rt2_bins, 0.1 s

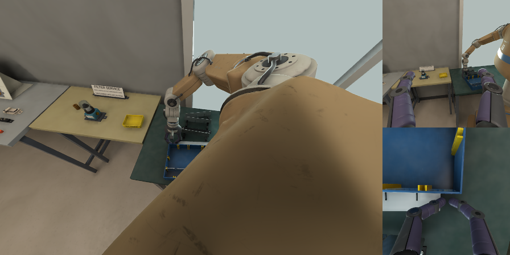R 332 -302 16, -6 26 -96, 87 49 8, 5, tips 0 -9 144, 0 13 146. L 343 358 503, 33 -94 -7, -94 -33 -3, 126, tips 0 75 146, 0 -74 147. Base. Head -58 56. Camera 52 -58 708, 30 -48 -83, -85 -53 0

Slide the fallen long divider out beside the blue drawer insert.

0 118 122 128 128 128 128 226 128 127 128 128 128 128 128 128 128 128 128 128 0 128 128 128 128 128 128 128 128 128 128 128
